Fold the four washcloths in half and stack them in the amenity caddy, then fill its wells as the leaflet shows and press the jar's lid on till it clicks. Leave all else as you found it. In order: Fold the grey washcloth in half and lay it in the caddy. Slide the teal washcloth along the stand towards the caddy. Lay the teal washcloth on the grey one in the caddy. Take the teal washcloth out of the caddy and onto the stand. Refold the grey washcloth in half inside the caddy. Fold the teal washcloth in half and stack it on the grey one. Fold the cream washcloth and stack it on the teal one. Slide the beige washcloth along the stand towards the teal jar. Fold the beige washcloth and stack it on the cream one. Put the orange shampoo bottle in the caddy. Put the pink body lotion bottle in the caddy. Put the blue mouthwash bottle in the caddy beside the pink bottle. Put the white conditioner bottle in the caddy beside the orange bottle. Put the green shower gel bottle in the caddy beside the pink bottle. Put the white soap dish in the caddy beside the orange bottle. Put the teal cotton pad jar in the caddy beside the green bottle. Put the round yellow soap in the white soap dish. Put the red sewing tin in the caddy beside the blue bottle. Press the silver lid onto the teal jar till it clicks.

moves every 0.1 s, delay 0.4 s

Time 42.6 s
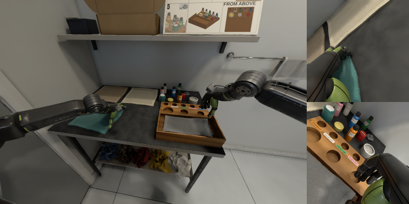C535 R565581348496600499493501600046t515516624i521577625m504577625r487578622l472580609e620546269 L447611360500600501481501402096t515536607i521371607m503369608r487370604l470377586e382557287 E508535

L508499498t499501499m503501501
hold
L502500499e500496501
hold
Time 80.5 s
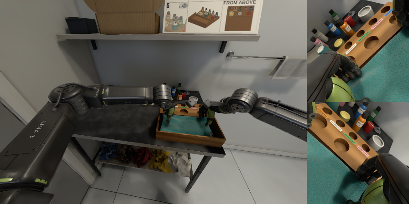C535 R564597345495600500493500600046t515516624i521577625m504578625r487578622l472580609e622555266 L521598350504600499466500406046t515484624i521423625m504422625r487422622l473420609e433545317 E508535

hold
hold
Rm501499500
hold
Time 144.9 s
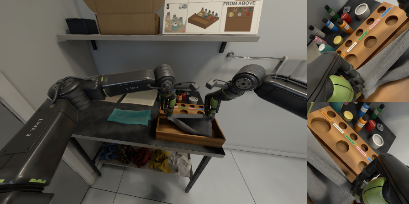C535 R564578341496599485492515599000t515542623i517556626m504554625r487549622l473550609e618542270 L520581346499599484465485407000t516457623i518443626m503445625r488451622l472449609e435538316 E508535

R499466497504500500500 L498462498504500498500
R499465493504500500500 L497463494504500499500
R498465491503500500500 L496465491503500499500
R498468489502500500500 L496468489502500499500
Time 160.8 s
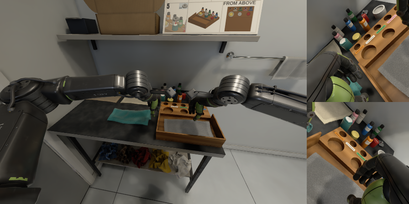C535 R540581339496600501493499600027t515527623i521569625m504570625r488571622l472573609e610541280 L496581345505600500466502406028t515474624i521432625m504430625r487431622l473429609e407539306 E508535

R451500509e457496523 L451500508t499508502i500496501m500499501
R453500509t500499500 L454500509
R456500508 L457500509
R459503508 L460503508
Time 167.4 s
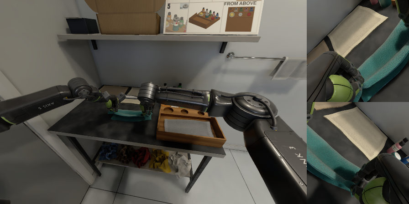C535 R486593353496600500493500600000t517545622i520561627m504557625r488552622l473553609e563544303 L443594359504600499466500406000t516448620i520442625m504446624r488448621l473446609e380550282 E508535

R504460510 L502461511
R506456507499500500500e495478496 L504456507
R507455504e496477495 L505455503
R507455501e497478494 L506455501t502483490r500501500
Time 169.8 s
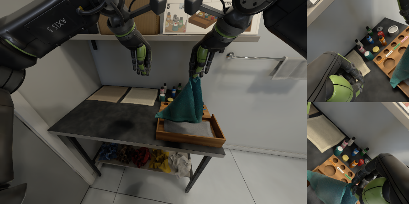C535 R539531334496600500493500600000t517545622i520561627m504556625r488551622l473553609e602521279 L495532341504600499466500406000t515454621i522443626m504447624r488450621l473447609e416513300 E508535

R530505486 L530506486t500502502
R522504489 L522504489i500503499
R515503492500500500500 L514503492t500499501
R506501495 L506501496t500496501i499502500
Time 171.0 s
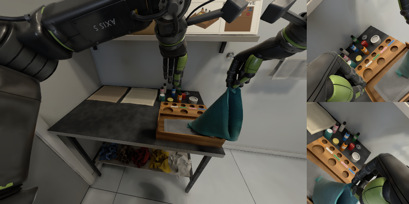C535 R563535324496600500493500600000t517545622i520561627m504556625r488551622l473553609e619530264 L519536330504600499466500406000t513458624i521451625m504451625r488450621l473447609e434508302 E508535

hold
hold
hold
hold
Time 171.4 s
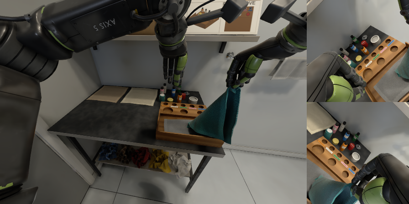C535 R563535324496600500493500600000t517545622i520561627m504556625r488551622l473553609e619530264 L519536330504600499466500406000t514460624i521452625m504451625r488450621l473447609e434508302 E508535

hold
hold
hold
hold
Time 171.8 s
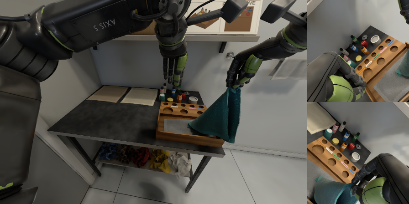C535 R563535324496600500493500600000t517545622i520561627m504556625r488551622l473553609e619530264 L519536330504600499466500406000t514460624i521452625m504451625r488450621l473447609e434508302 E508535

hold
hold
hold
hold
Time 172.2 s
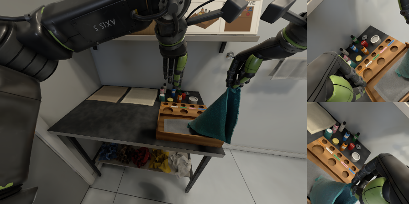C535 R563535324496600500493500600000t517545622i520561627m504556625r488551622l473553609e619530264 L519536330504600499466500406000t514460624i521452625m504451625r488450621l473447609e434508302 E508535

Lt501497498
hold
hold
Li501498500
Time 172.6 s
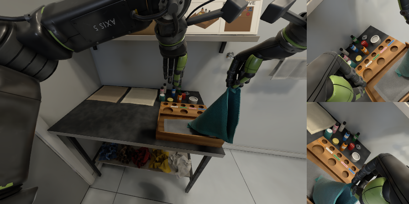C535 R563535324496600500493500600000t517545622i520561627m504556625r488551622l473553609e619530264 L519536330504600499466500406000t514460624i521452625m504451625r488450621l473447609e434508302 E508535

hold
hold
hold
hold
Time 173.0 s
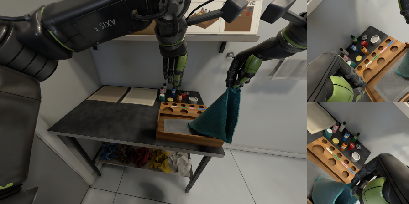C535 R563535324496600500493500600000t517545622i520561627m504556625r488551622l473553609e619530264 L519536330504600499466500406000t514461623i521452625m504451625r488450621l473447609e434508302 E508535

hold
hold
hold
hold
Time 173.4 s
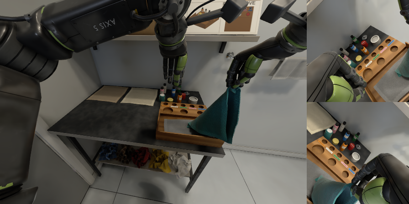C535 R563535324496600500493500600000t517545622i520561627m504556625r488551622l473553609e619530264 L519536330504600499466500406000t514461623i522452625m504451625r488450621l473447609e434508302 E508535

hold
hold
hold
R494497498501501501500 L491499501500499499500i501496501r500499500
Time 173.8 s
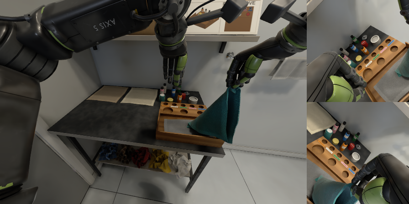C535 R563535324496600500493500600000t517545622i520561627m504556625r488551622l473553609e619530264 L519536330504600499466500406000t514461623i522452625m504451625r488450621l473447609e434508302 E508535

R488495497502503502500 L482500502500499498500t500499500i501493502m500497500r500497500l500498500
R481493496503504502500 L472501504500498496500t500508501i501487502m500490501r500492500l499491500
R477493496504505502500 L467503505500496494500t500507500i501489501m500491500r500492500l499492500
R476493496505506502500 L466504506500495493500t500516501i500482501m500486500r500485500l500486500
R477494497505507502500 L468505506500495493500t501504501i499494499m500495500r500495500l500496500
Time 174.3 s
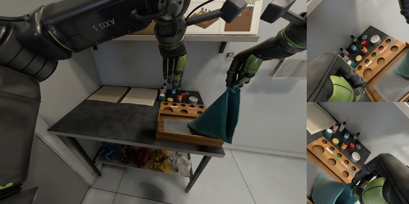C535 R562535324495600501494499600000t517545622i520561627m504556625r488551622l473553609e618530265 L517536331505600499467501406000t514461623i522452625m504451625r488449621l473447609e430509302 E508535

R478495497505508503500 L470505506500495492500t501509500i499489499m500490500r500490500l500491500
R478496498505508502500 L471507506500495491500t501504500l500494500
R477497500505508502500 L471509506500494490500
R476497502505509502500 L472511505500492488500
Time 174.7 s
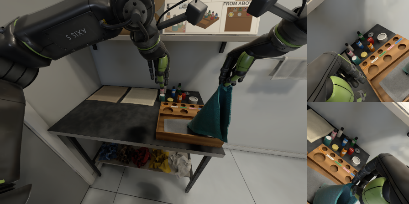C535 R553532323492599508503493600000t517545622i520561627m504556625r488551622l473553609e615526268 L504537333514599500472504404018t514471624i523437627m504439625r488437621l472435609e415515301 E508535

R476497504506510502500 L473513505500491487500t500500501i499500499
R476498505506511501500e480484510 L474514505500491487500t500499500e467522483
R478498506506510501500e480480506 L478514505499491486500i499501500e471521482
R479498507506510501500e479479504 L482514505499491486500
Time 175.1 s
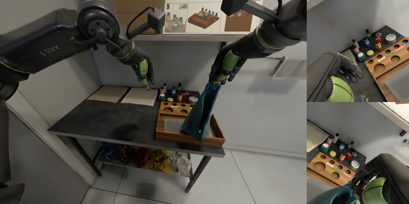C535 R544531323490598516515486598000t517545622i520561627m504556625r488551622l473553609e609522272 L493541336528596502481507402031t515476624i522430626m504431625r488430621l472429609e401524297 E508535

R481499509506509501500e479483506 L487513504500492487500
R483500510505509501500e478488508 L490512504500492487500
R484500511505509501500e478487506 L491511504500491487500
R484500513505509501500e477485504 L492511504500491487500
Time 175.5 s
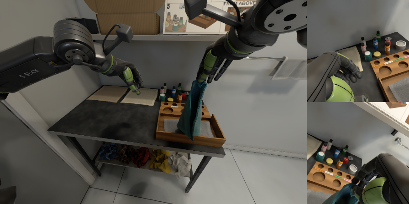C535 R534531326491596526531478593000t517545622i520561627m504556625r488551622l473553609e601514275 L483547339547588506497509400030t515475624i521431625m504431625r488430621l472428609e388533289 E508535

R485500514505508501500e477487505 L494510503500492487500
R486501516505508501500 L495512503500492487500
R487502518505509501500 L497513503500492488500
R487503520504509501500e472493508 L499514502500492488500
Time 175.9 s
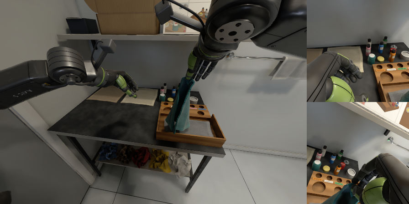C535 R526531332494594534543471586000t517545622i520561627m504556625r488551622l473553609e591508278 L479552341562577513511508401029t515475624i521431626m504431625r488430621l472428609e382540284 E508535

R489503520503508500500e473490503 L502514502500492488500
R491502518503508500500e475494504 L505513501500493490500
R494503514503506500500e480499506 L506510500500495493500
R496502510502504500500 L505507500500497495500
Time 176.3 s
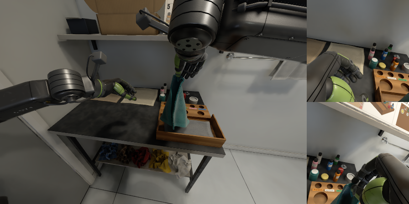C535 R520532340497591541554467577000t517545621i520561627m504557625r488551622l473553609e580505282 L477558343573564522524505403029t515475624i521431626m504431625r488430621l472428609e378546280 E508535

R499500505 L503503499500498497500
hold
R501499499
hold
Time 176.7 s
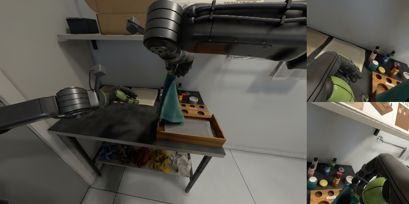C535 R516533347502590544562464570000t516545621i520561627m504557625r488551622l473553609e572504283 L479563344579554528533501406029t515475624i521431626m504431625r488430621l472428609e379549281 E508535

hold
hold
hold
hold
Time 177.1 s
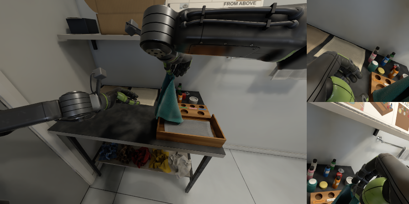C535 R516533348502589545562464569000t516545621i520561627m504557625r488551622l473553609e571504284 L479563344580553529534500406029t515475624i521431626m504431625r488430621l472428609e379550281 E508535

L501499499
hold
hold
hold
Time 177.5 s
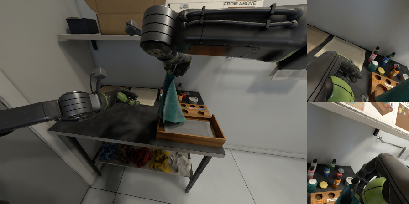C535 R516534348502589545562464569000t516545621i520561627m504557625r488551622l473553609e571504284 L479563344580553529534500406029t515475624i521431626m504431625r488430621l472428609e379550281 E508535

hold
hold
hold
hold
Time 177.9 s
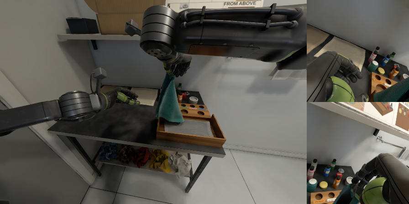C535 R516534348502589545562464569000t516545621i520561627m504557625r488551622l473553609e571504284 L479563344580553529534500406029t515475624i521431626m504431625r488430621l472428609e379550281 E508535

hold
hold
hold
hold
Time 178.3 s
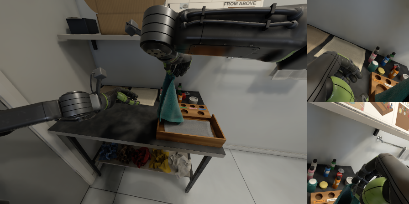C535 R516534348502589545562464569000t516545621i520561627m504557625r488551622l473553609e571504284 L479563344580553529534500406029t515475624i521431626m504431625r488430621l472428609e379550281 E508535

hold
hold
hold
hold
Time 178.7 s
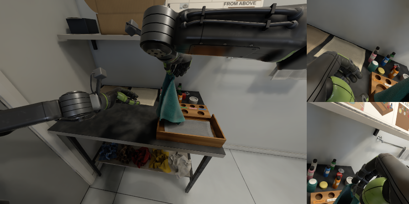C535 R516534348502589545562464569000t516545621i520561627m504557625r488551622l473553609e571504284 L479563344580553529534500406029t515475624i521431626m504431625r488430621l472428609e379550281 E508535

hold
hold
hold
hold
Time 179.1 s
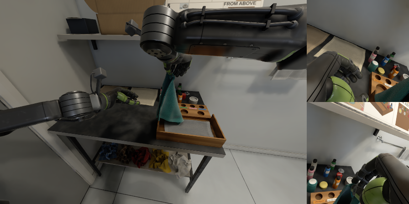C535 R516534348502589545562464569000t516545621i520561627m504557625r488551622l473553609e571504284 L479563344580553529534500406029t515475624i521431626m504431625r488430621l472428609e379550281 E508535

hold
hold
hold
hold
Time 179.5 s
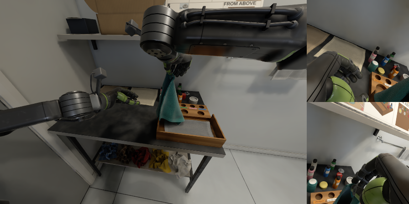C535 R516534348502589545562464569000t516545621i520561627m504557625r488551622l473553609e571504284 L479563344580553529534500406029t515475624i521431626m504431625r488430621l472428609e379550281 E508535

hold
hold
hold
L501499499
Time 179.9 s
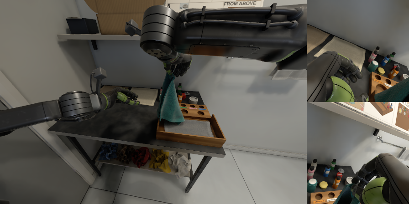C535 R516534348502589545562464569000t516545621i520561627m504557625r488551622l473553609e571504284 L479563344580553529534500406029t515475624i521431626m504431625r488430621l472428609e379550281 E508535

L505500498500497499500
L511500497501494498500
L517500496502492496500
L521501496502489495500
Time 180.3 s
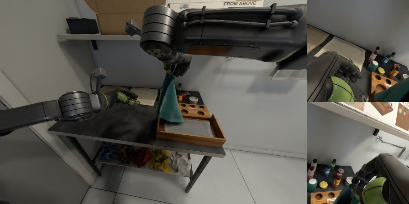C535 R516534348502589545562464569000t516545621i520561627m504557625r488551622l473553609e571504284 L479563344580553529534500406029t515475624i521431626m504431625r488430621l472428609e379550281 E508535

L523501496502488495500
L524500496503488496500
L524500497503486497500
L524499497502486497500e549495535
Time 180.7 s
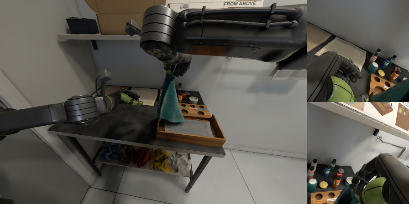C535 R516534348502589545562464569000t516545621i520561627m504557625r488551622l473553609e571504284 L484564344579549538543500410029t515475624i521431626m504431625r488430621l472428609e385550290 E508535

L523499498502490497500
L520499498501495499500
L515500499500498500500
L510500500
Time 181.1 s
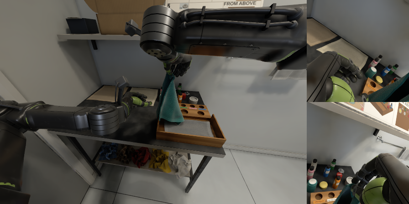C535 R516533348502589545562464569000t516545621i520561627m504557625r488551622l473553609e571504283 L494564343572543554560500420029t515475624i521431626m504431625r488430621l472428609e403549306 E508535

L505500499
L502499499
hold
hold
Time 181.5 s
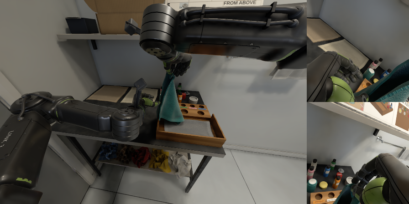C535 R515533348502589545562464569000t516545621i520561627m504557625r488551622l473553609e571504283 L501564343569540560566500425029t515475624i521431626m504431625r488430621l472428609e413549311 E508535

hold
hold
hold
hold
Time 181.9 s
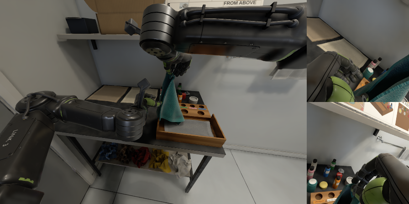C535 R515533348502589545562464569000t516545621i520561627m504557625r488551622l473553609e571504283 L502564343569541560566500425029t515475624i521431626m504431625r488430621l472428609e413549311 E508535

L505500500
L508502503
L509504506500499500500
L508506509500497500500e512495504
L506507511500494500500e512490505
L504508511500493500500e515488504
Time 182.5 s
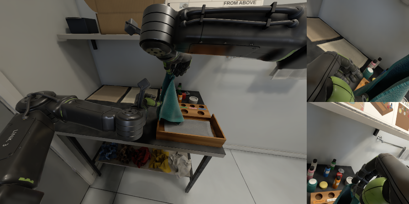C535 R515533348502589545562464569000t516545621i520561627m504557625r488551622l473553609e571504283 L503564344569541560566500425029t515475624i521431626m504431625r488430621l472428609e415549312 E508535

L501511507e510490501
L500512501e502492500
R500498498 L498513498e502494499
L497512498e501496499
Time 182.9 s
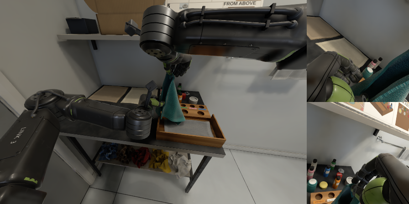C535 R515534348502589545562464569000t516545621i520561627m504557625r488551622l473553609e571504284 L506568348565541564570500429029t515475624i521431626m504431625r488430621l472428609e420547314 E508535

L497510498e501498499
L498507498e499498500
Le500498500
L500501499
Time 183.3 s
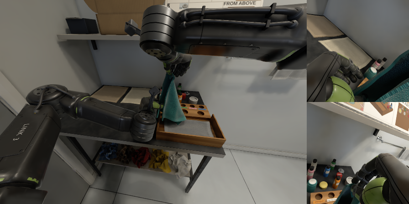C535 R515533348502589545562464569000t516545621i520561627m504557625r488551622l473553609e571504283 L505573350564540566572500430029t515475624i521431626m504431625r488430621l472428609e421543314 E508535

L500499499
hold
hold
hold
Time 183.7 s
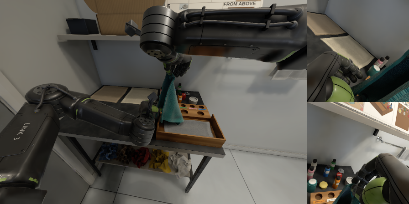C535 R516534348502589545562464569000t516545621i520561627m504557625r488551622l473553609e571504283 L504577349564541565572500430029t515475624i521431626m504431625r488430621l472428609e421543314 E508535

L500499499
L499499499
hold
hold
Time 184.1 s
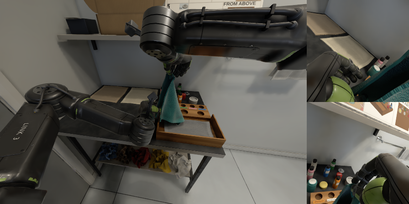C535 R516534348502589545562464569000t516545621i520561627m504557625r488551622l473553609e571504284 L504577349564541565572500430029t515475624i521431626m504431625r488430621l472428609e421543314 E508535

hold
hold
hold
hold
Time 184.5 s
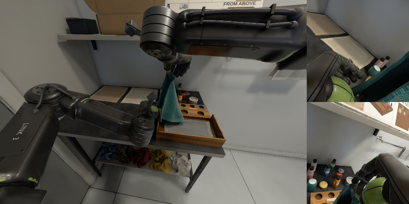C535 R516534348502589545562464569000t516545621i520561627m504557625r488551622l473553609e571504284 L504577349564541565572500430029t515475624i521431626m504431625r488430621l472428609e420543313 E508535

hold
hold
hold
L500499497t500496500i500506500m500504500r500504500l500505500e503495499
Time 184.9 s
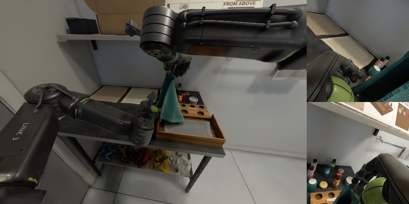C535 R516534348502589545562464569000t516545621i520561627m504557625r488551622l473553609e571504284 L504577349564541565572500430029t515475624i521431626m504431625r488430621l472428609e420543313 E508535

L500500496e504492499
L500500495t500496500i500506499m500505500r500504500l500505500e504492499
L500499496t500496500i500506499m500505500r500504500l501506500e504493499
Li500505500m500505500r500504500l501506500e502495499
Lt500497500m500505500r500504500l500506500
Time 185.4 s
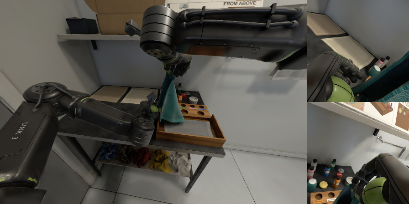C535 R516533348502589545562464569000t516545621i520561627m504557625r488551622l473553609e571504283 L504576349564541565572500430023t515473624i521435626m504434625r488433621l472432609e421541313 E508535

L500499499t500497500i500504500m500505500r500504500l500506500
Lt500496500i500505500m500505500r500504500l500505500
Lt500496500i500505500m500505500r500504500l500506500
Lt500496500i500505500m500505500r500504500l500506500
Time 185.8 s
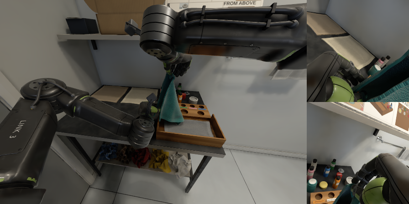C535 R516533348502589545562464569000t516545621i520561627m504557625r488551622l473553609e571504283 L504576348564541565572500430014t515469624i521441625m504439625r488437621l473439609e421539313 E508535

Lt500496500i500506500m500505500r500504500l500506500
Lt500496500i500506499m500505500r500505500l500506500
Lt500495500i500506499m500505500r500505500
Lt500494500m500505500r500505500
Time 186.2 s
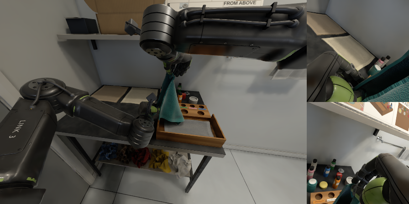C535 R516533348502589545562464569000t516545621i520561627m504557625r488551622l473553609e571504283 L504576348564541565572500430004t515465624i521446626m504446625r488442621l472446610e421539313 E508535

Lt500493499r500505500
Lt501489497i499506498m500503499r500505500
Lt502477491i499513495m500506496
Lt504466485i498519492m501509495
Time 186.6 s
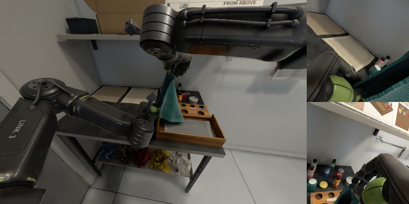C535 R515533348502589545562464569000t516545621i520561627m504557625r488551622l473553609e571504283 L503576348564541565572500430000t515464626i521449626m504450626r488448622l472451610e421539313 E508535

Lt504464483i497520491m501510495
hold
hold
Lm501510494
